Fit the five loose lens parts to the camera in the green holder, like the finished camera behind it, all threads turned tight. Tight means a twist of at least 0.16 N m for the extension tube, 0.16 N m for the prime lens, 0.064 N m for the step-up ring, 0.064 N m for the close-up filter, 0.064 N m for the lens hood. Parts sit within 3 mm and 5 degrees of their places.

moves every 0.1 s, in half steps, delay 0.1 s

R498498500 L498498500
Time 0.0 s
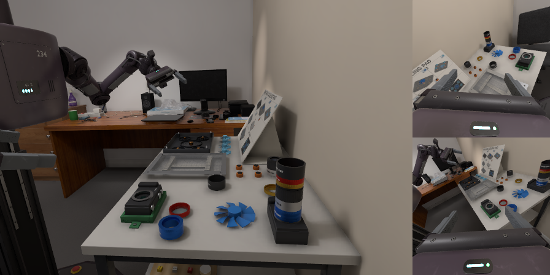C516 R422529341541535584584522450110e320513303 L463514484560541432420536451110e357521544

B503503495
B510510481
R500500502 B520519464
B528526449
B534530440
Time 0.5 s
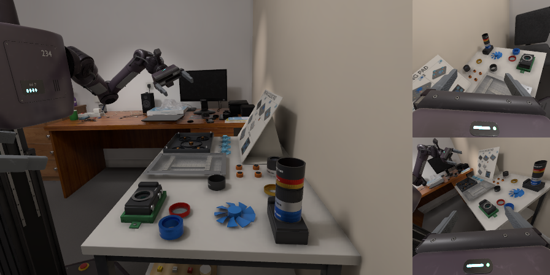C516 R421528339549535580578522442110e316513311 L476513477554541426416537460110e378521548

B536532438
B533530441
B527525450
B520518464
B510509482
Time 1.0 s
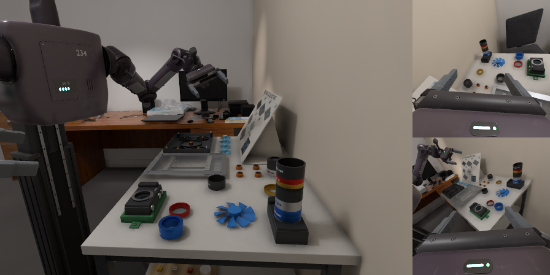C516 R423529336564536568565522427110e313514330 L505514460537541417409536478110e421521549

L491496500
hold
hold
hold
hold
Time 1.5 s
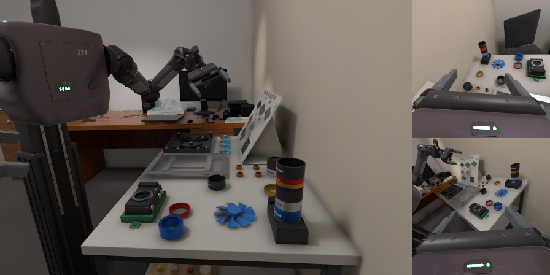C516 R421528336565535568564522427110e313513330 L504514459537541417409536478110e422521549

hold
hold
hold
hold
hold
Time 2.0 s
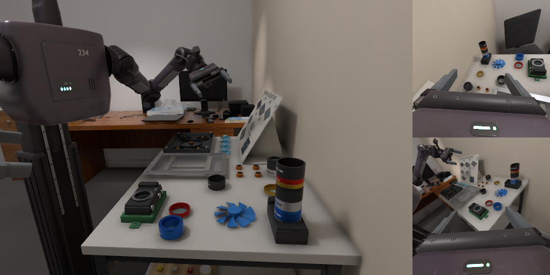C516 R422528336565535567564522427110e313513330 L504514459537541417409536478110e422521549

Le506508495
Le512524484
Le518534477
Le519534474
Le522534470
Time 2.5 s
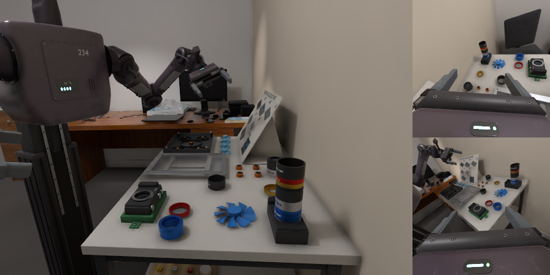C516 R422529336565535567564522427110e313513330 L505514459537541417409536478110e425528544

Le523534468
Le523532468
L494506492501500502468
L487522471505498506500e501490508
L478538446509496511500e496466530
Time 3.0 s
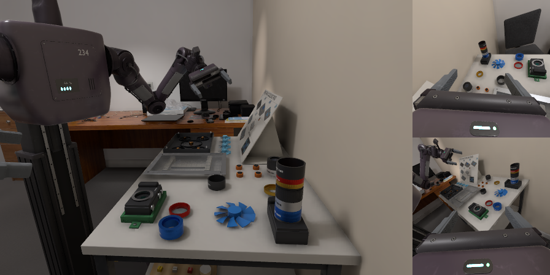C516 R422529336565535567564522427110e313513330 L504516456536543417409534478110e429533539

L473548429511496515500e509458529
L469554420511496515500
L470556417513496514500e547468503
L470554419513496514500e564464496
L471550425511494515500e569466487
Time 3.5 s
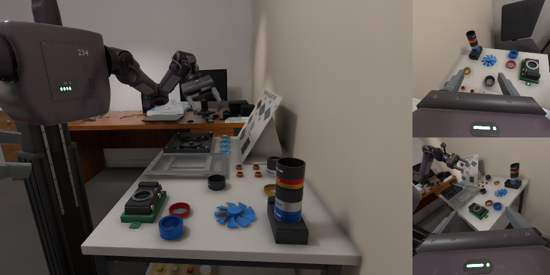C516 R422529336565535567564522427110e313513330 L496531434532558425405524478078e438523543

L471550430510494513500e569496463
L471552430510494513500e567524439
L471552425510494513500e567532424
L469554422511494515500e563538410
L469556420513494514500e559534401
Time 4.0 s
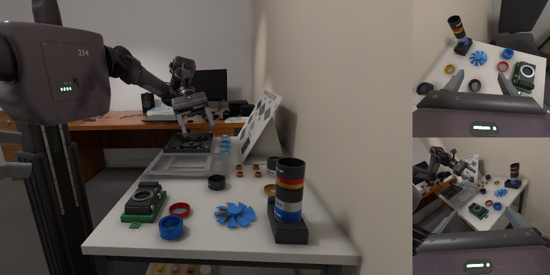C516 R422529336565535567564522427110e313514330 L489546413528569433404514474078e456528526

L466554419515494513500e560512405
L464554420514494511500e559492408
L465556422514496511500e555484407
L468558423515496513500e545486399
L468556424516494512500e536486394
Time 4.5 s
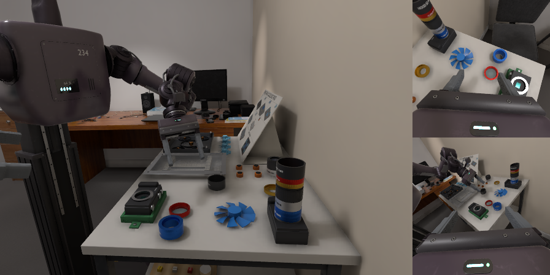C516 R422529336565535567564522427110e313514330 L480562390522581445405506470078e471527499

L468556424516494512500e523490391
L468558424515496513500e514486393
L470556428514496511500e501490399
L476546443510494509500
L480536461507494506500
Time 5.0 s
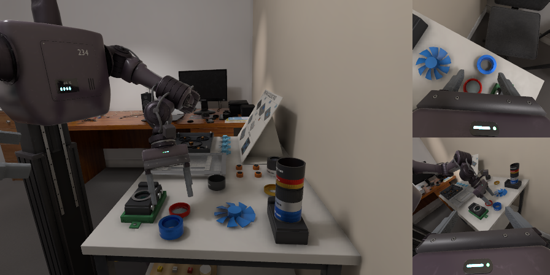C516 R422529335565535567564522427110e313513330 L472577369516590458406501466078e474525472

L490518483
hold
hold
L499498503
hold
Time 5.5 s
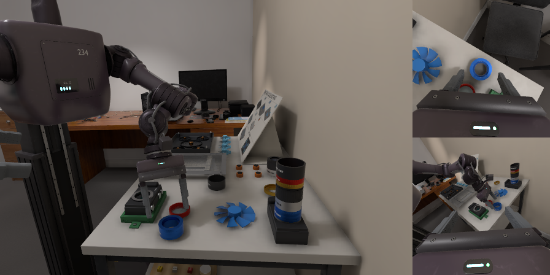C516 R422529336565535567564522427110e313513330 L471580367516590460406500465078e473525468

hold
L499498503
hold
hold
L502508499
L506520495498498501500
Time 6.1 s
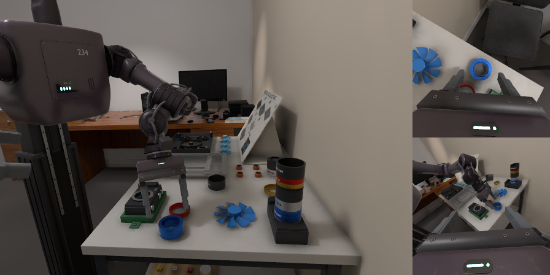C516 R422529336565535568564522427110e313513330 L472580367516590460406500465078e473526468

L507528490
L506532489
L502528490500500500500
L501518493
L501508497
